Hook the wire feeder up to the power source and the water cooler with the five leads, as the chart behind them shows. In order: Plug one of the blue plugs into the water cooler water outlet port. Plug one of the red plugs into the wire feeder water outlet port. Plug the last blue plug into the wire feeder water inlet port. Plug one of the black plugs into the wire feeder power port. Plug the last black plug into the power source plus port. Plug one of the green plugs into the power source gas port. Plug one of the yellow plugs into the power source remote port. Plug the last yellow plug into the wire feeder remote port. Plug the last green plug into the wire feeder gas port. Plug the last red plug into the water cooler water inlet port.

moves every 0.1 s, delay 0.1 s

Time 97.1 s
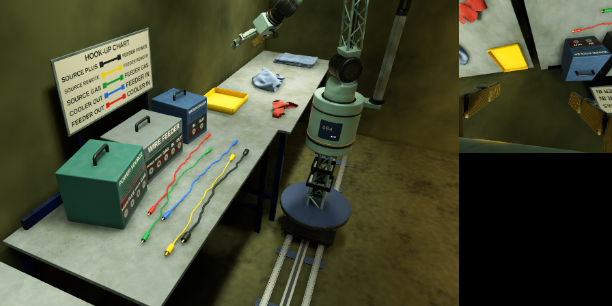C532 R525628737445571544433494426176e654485719

hold
R500498500
R500492500e500492500
R500484500e499483500
R500478500e500478500
R500474500e504478501
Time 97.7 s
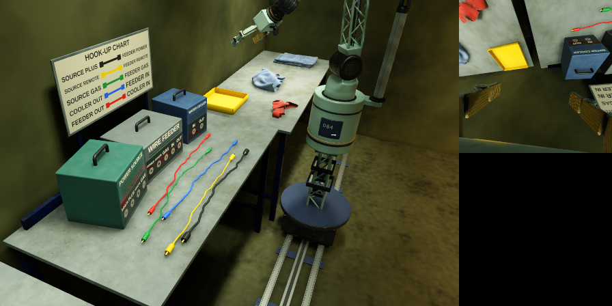C532 R525622737444571544433494426176e655480719

R500475500e503479501
R500477500e502479500
R499480500e499479500
R500480500e499479500
R500480500e499479500
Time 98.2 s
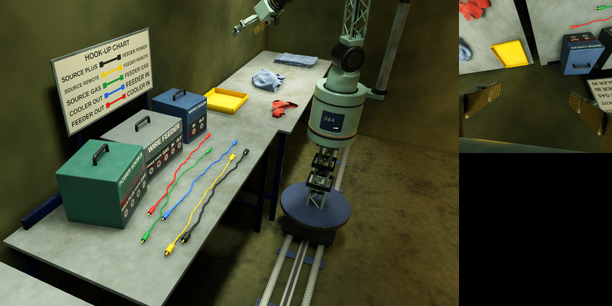C532 R525609737445571544433494426176e656468720

R500479500e500479500
R500481500e498479499
R500487500e494481498
Re495489499
hold
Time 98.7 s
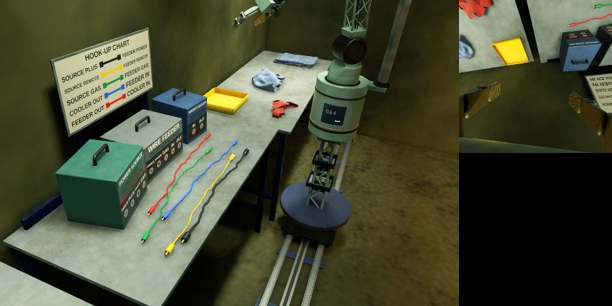C532 R525602737445571544433494426176e654459719

hold
hold
R500499500
hold
B503500500
B507500500
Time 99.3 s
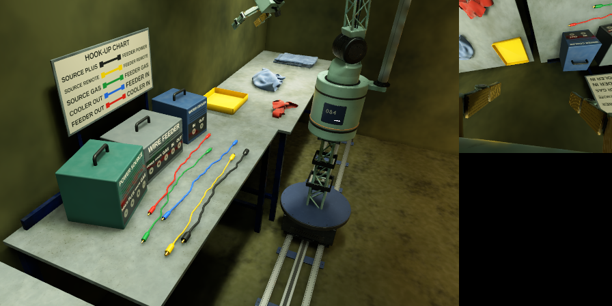C532 R525602737445571544433494426176e654459719

B512500500
B518500500
B523500500
B527500500
B531500500
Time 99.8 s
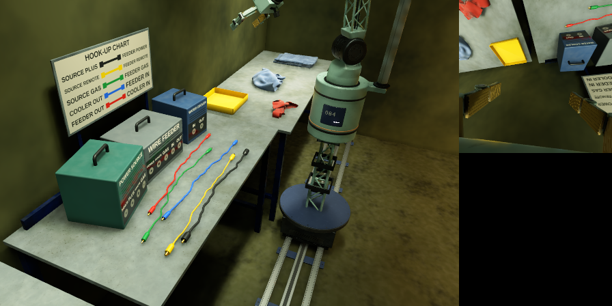C532 R522602729444571544433493426176e650459710

B536500499
B540500499
B544500500
B548500500
B552500500
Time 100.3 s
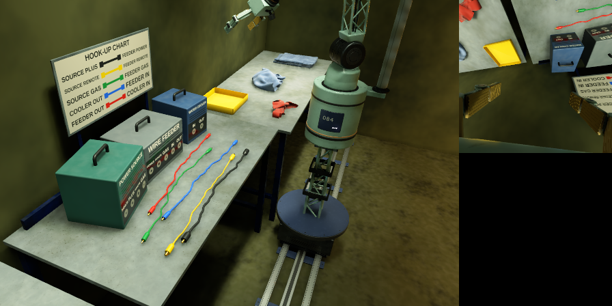C532 R514602710445571544433493426176e642459690

B555500500
B558500500
B561500499
B563500499
B566500499
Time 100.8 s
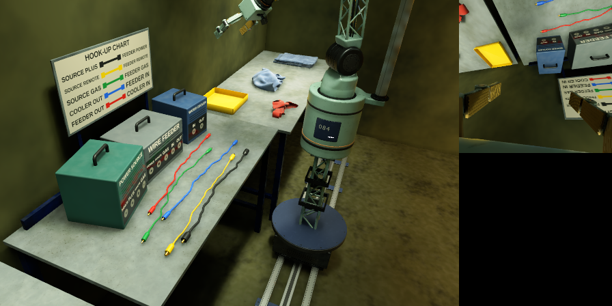C532 R501602682445571544433494426176e629459661

B567500500
B569501500
B570501500
B571500499
B572500499
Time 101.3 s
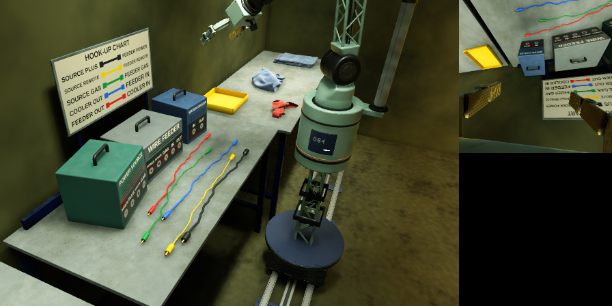C532 R487601648445571544433494426176e614459626

B572500499
B572500500
B571501500
B571501500
B569500499
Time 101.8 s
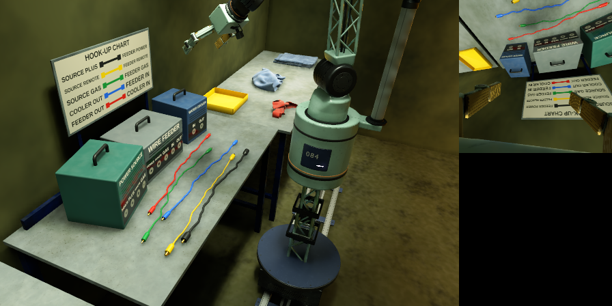C532 R472602613445571544433494426176e599459591

B568500499
B566501500
B564501500
B561500500
B558500499
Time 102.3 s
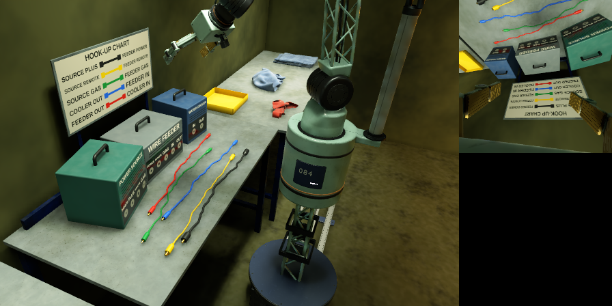C532 R458601581445571544433494426176e585459559

B556500499
B552501500
B549501500
B545500500
B541500500
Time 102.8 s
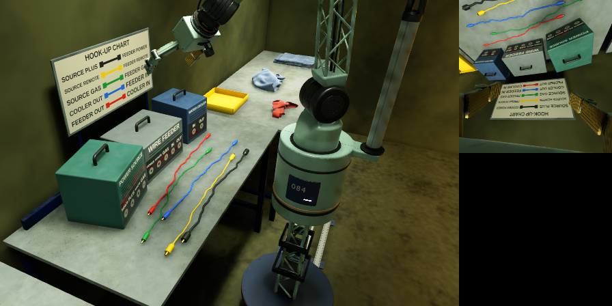C532 R447601555445571545432494427176e574459534

B536500500
B532500500
B527501499
B523501499
B518500500
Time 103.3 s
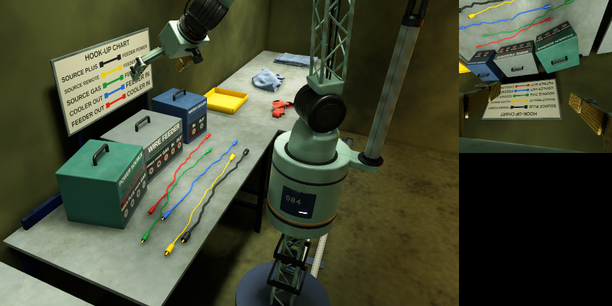C532 R440602539445571545432494427176e568459519

B513500500
B508500500
hold
hold
hold
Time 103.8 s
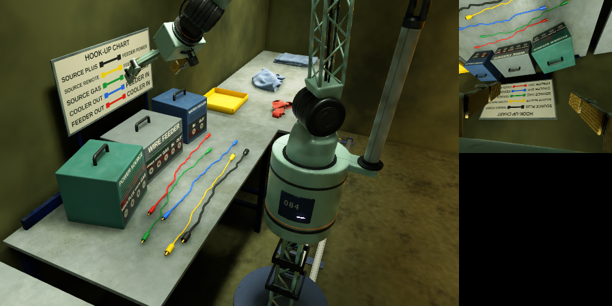C532 R437602535445571545432494427176e566459515

hold
hold
hold
hold
R503513502495505499460
R506527504489510498460
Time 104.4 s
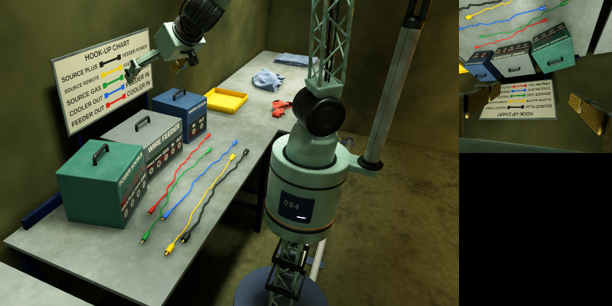C532 R438602535445571544432493427176e565459515

R508537505485515498460
R510540504482518498460
R509540503481520498460
R507538503481521498460
R505536502481521499460
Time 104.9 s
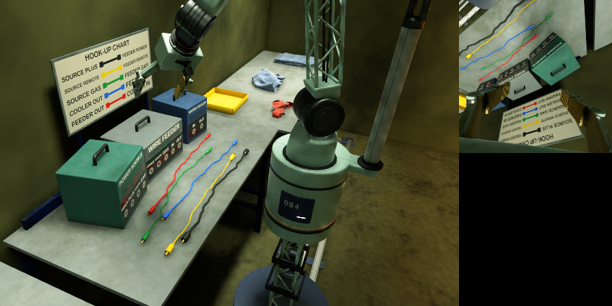C532 R442622537460584536413476457124e551461515

R504533502482521500460
R502530503483521501460
R500529503484521501460
R498527505484522502464
R496525507485523502500
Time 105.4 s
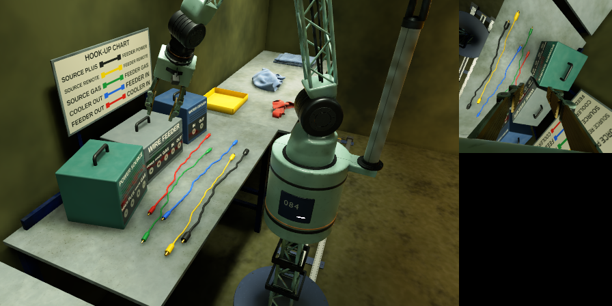C532 R443639538469593522405468504052e536464520

R495523508485523503500
R493522509486523504500
R491521513487524504500
R490520516488524504500
R490519518489524505500
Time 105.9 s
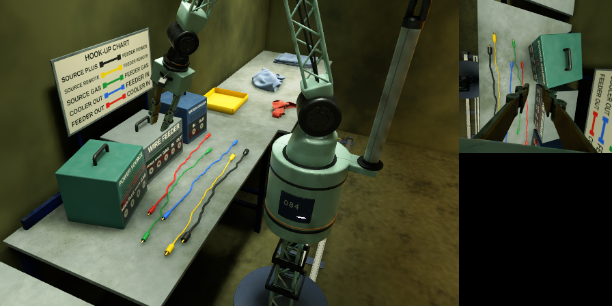C532 R439651544470595511421469553038e522469527

R490517521490525506500
R489516525490525506500
R490515529491525506500
R490514533492525506500
R491513536493526506500
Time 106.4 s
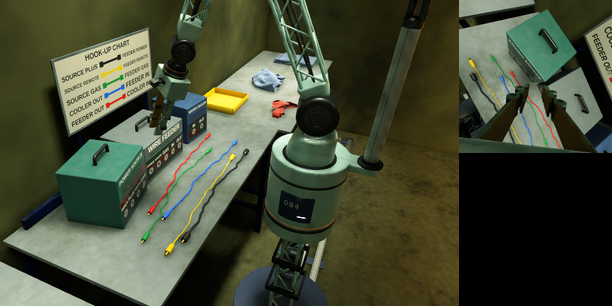C532 R434662556465593508458477588038e509476538

R493514540494526506500
R495515543495526506500
R498516545496526506500
R501516547497527506500
R505517549497528506500
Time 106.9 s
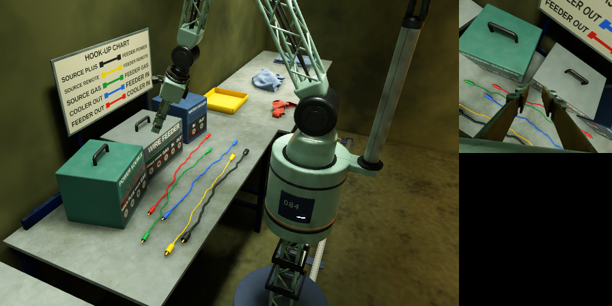C532 R432670578461591515506486599038e501483552

R508518551498528506500
R512518552499527505500
R516519553500527505500
R521519554501528505500
R525520554502528504500
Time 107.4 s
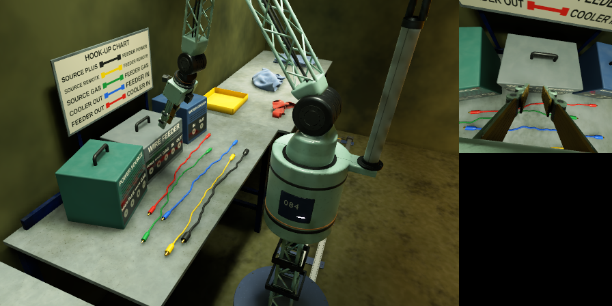C532 R438680606463588529555496584038e494492569

R528520552503528503500
R531519551504527503500
R536519549504527502500
R539519547504526502500
R541519543505526501500
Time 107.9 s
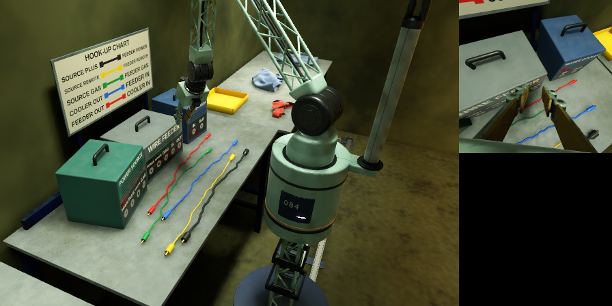C532 R456691633476585546588500547038e491503586

R544520541506525500500
R546520538506525500500
R548519536506524500500
R550519532507524499500
R552521529507524498500
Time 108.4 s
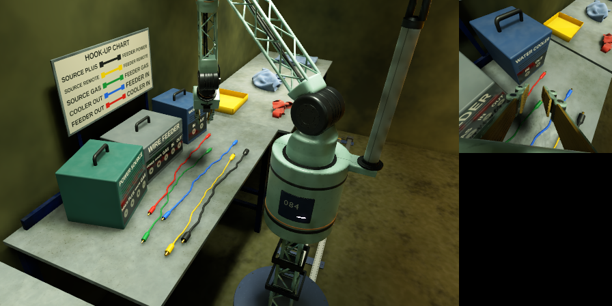C532 R481701654496582558600501505038e489515602

R553523526507523497500
R553525523507522497500
R550529519507520497500
R544533515507518497500
R528533509506513497500
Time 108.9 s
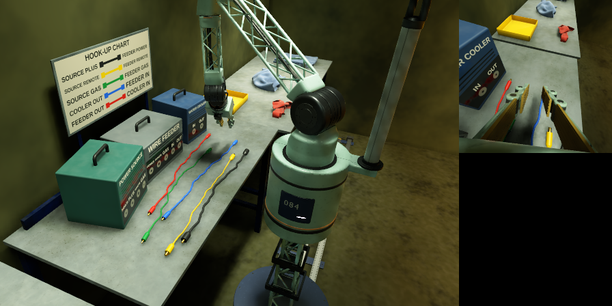C532 R510715666522575562594501466038e486535620

R512528503504507498500
R502517500502503498500
R499506500
hold
hold
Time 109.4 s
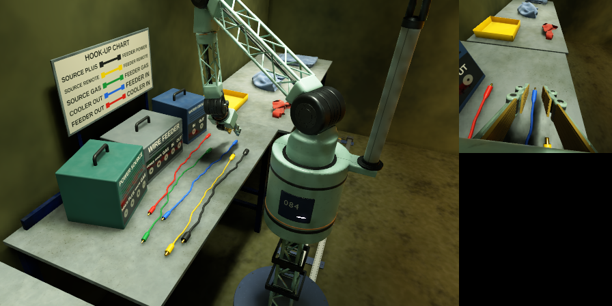C532 R515724668530572563590500457038e481546624

R500511501
R501521503
R502528505
R502529504
R502526503
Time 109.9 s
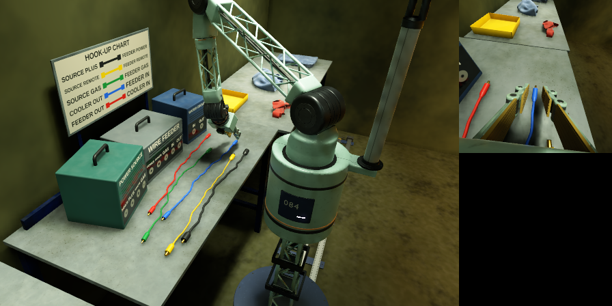C532 R516733669530572563590500457038e479557629

R501523503
R501517502
R501511501
hold
R501505501
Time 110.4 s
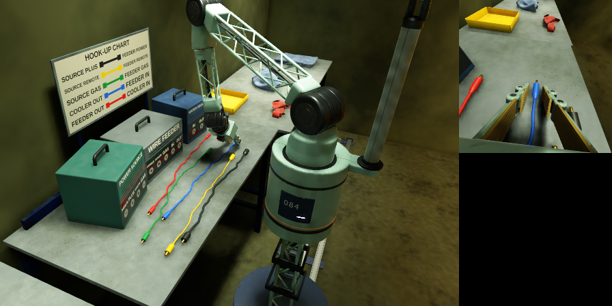C532 R516742670530571563590500457038e477565632

hold
hold
R500505501499500500490
R501505501499500500490
R501505501499500500490
R501505500499500500490
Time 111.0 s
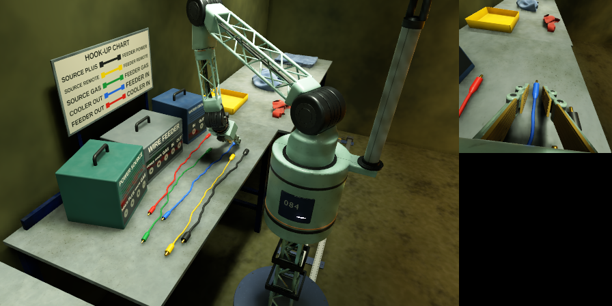C532 R516742670530572563590500457029e478565632

R501505500499500500490
R501505500499500500490
R501504500499500500490
R501504500499500500491
R501504500499500500491
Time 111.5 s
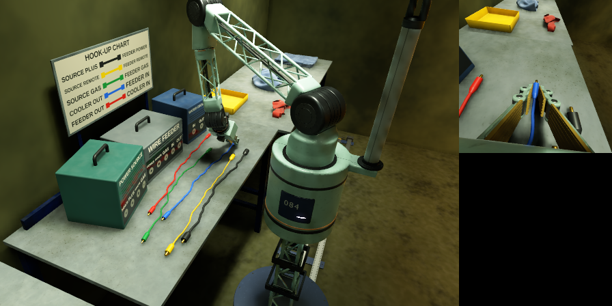C532 R516742670530572563590500457016e478565632

R501504500499499500492
R500495501500498500500
R498479501500496500500
R494467503500491500500
R489467506500483500500
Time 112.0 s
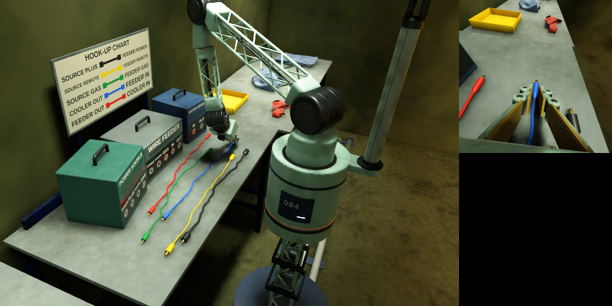C532 R515736671527572564592500462016e481557631

R486475509500477500500
R484480510500474500500
R484483509501472501500
R484487509500472502500
R484490509500472503500
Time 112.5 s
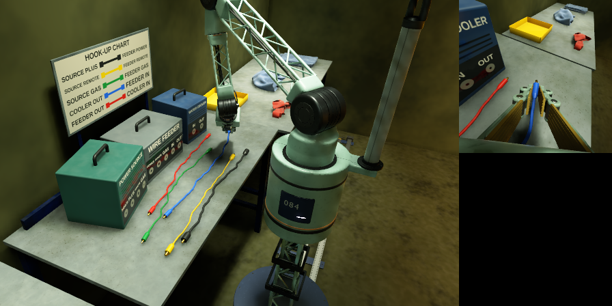C532 R508724675499572570600498503016e496548637

R484493509499471502500
R484497509499471502500
R484500509499471503500
R485501508499471503500
R485501508499471503500
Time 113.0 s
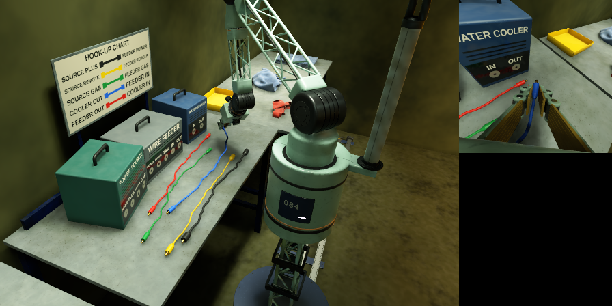C532 R499722680468572561587497549016e519545649

R485501509498471502500
R484501509498471502500
R483504510498474502500
R480509512498479502500
R479513513499486501500
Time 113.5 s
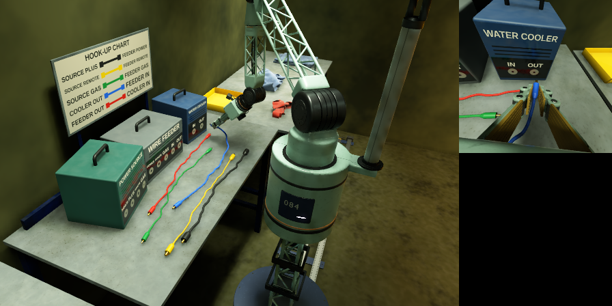C532 R490724685443572539556499583016e538545656

R480515511500493501500
R485512507
R493505504
hold
R500500500
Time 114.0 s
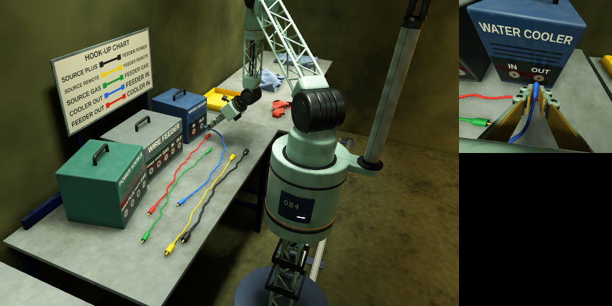C532 R483729689438571533548500588016e536550658

hold
hold
hold
R500500501500499499500
R500500503
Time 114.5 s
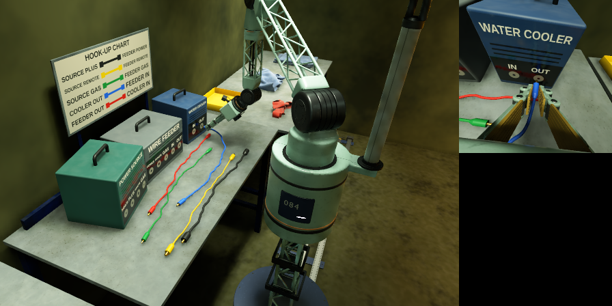C532 R483729689439571534548500588016e535550658

R499500504499500499500
R499500505499500498500
R497500505
R496500503
R495500503
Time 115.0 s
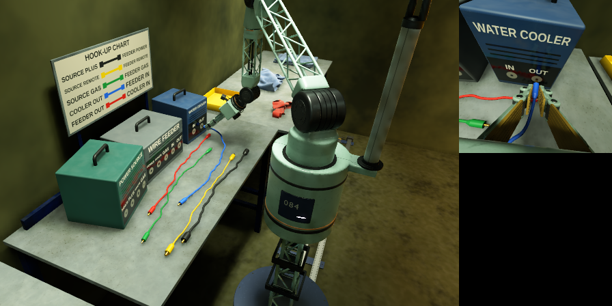C532 R482729692440573532547500588016e535549657

R495499503
R495499503
R494499504
R493500504
R493500504
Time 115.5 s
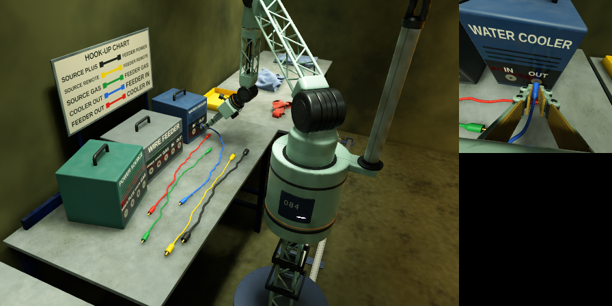C532 R480729693440574532547500588016e533549657

R492500505
R491499506
R490499506
R490499506
R488500507
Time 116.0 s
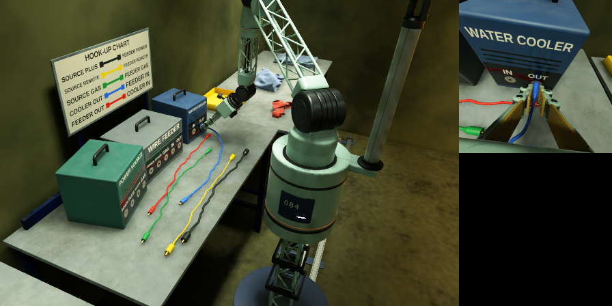C532 R478729693441575531547500588016e531549656

R487500508
R502500500501500501500
hold
hold
hold
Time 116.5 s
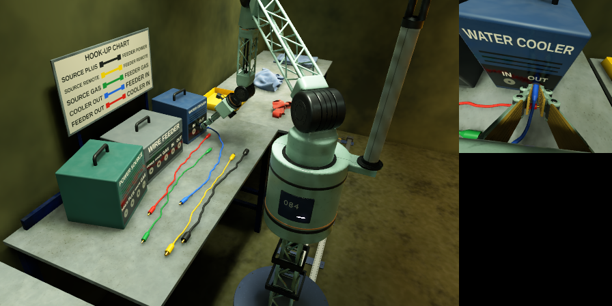C532 R477729694440573533548499588016e531550656

hold
hold
R504500498500500500500
R505500498
hold
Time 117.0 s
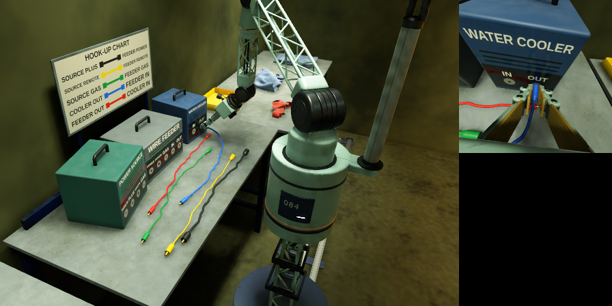C532 R477729694440573532547500588016e532550657

hold
hold
R500500500500500500500
hold
hold
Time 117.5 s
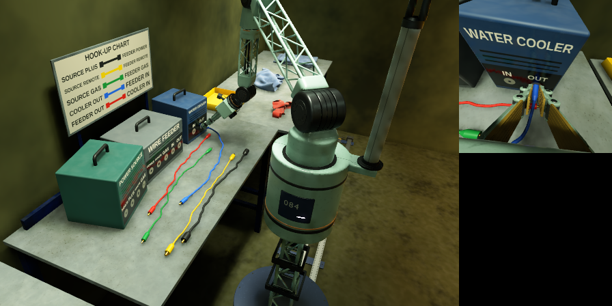C532 R477729694439572532547500588016e532550657

hold
R500500500
hold
hold
hold
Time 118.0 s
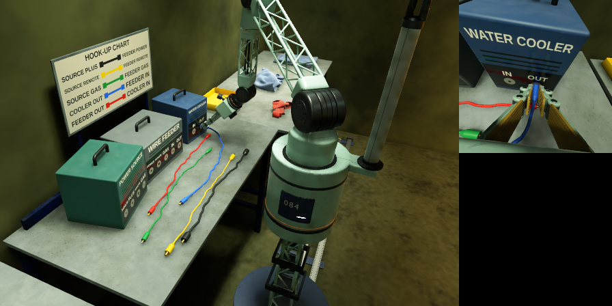C532 R477729694439573533547500588016e532550657

R500500500500500500521
hold
hold
hold
hold
hold
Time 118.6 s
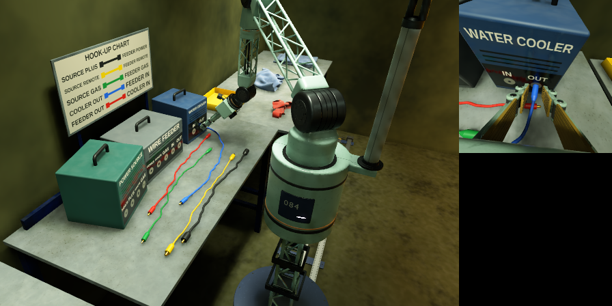C532 R477729694439573533547500588037e532550657

R502497499
R510485495499499499500
R516474489499495499500
R516470479500487500500
R509477468499480500500
R498487454499478500500
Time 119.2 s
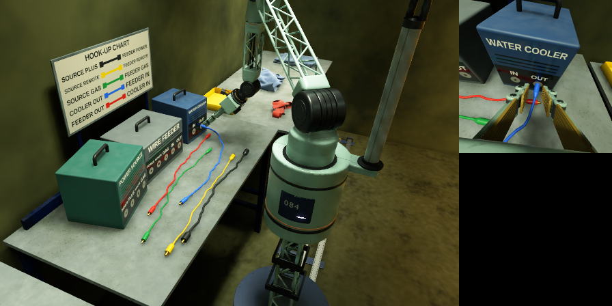C532 R483719687437573526536499593037e540539653

R488495445499479500500
R482500442498481500500
R481501442498482500500
R481500441498482501500
R480501441498481501500
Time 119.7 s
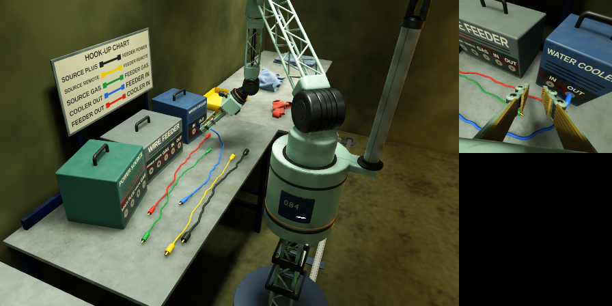C532 R475717658433574503503498600037e533536649

R481501441498481500500
R481501441498482500500
R481501441499482501500
R481501441499481501500
R481501442498482500500
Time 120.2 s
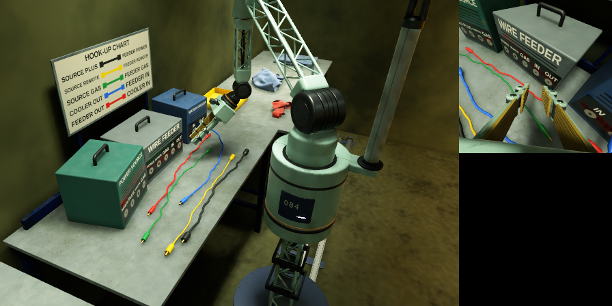C532 R464717628435574482472498596037e517536642

R481500441498482500500
R481500441498482500500
R481501441499482500500
R481501441499482500500
R481501441499482500500
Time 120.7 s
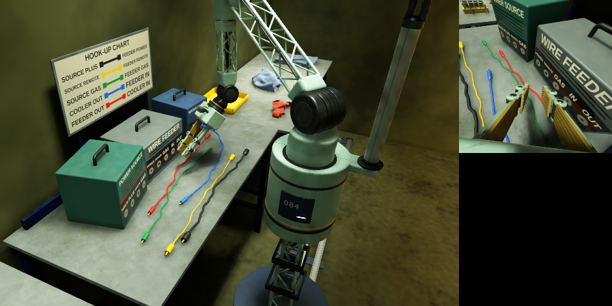C532 R454718597445575463444499583037e496536629

R481500442498482500500
R481500442498482500500
R481501442499483501500
R482501441499483501500
R482502442499483500500
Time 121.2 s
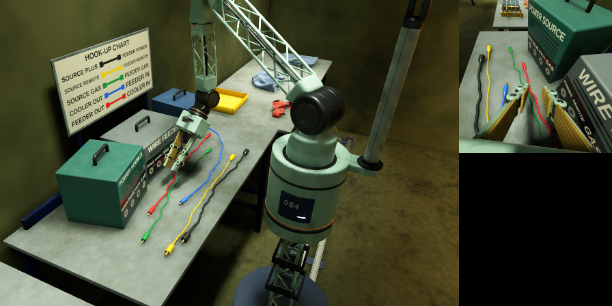C532 R443718566459575448421500561037e474536609

R482505444499483500500
R482510446499483501500
R484513451499485501500
R488514461499488501500
R492512474499492501500
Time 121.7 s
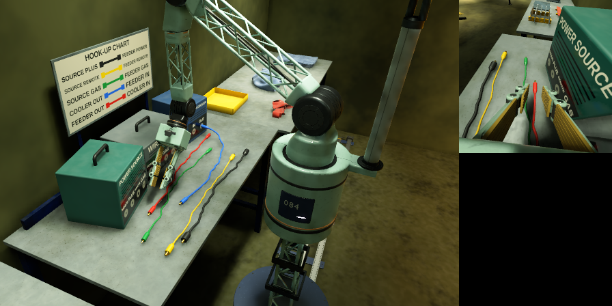C532 R433722538477575438406500535037e455541587

R496507488
R498502497
hold
hold
R500500500500500500500
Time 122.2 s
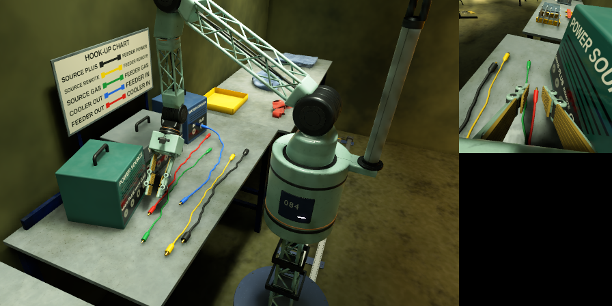C532 R432725534480575437405500530037e453544585

R500500500500500500496
R498507499
R495519499
R494529497
R495533496
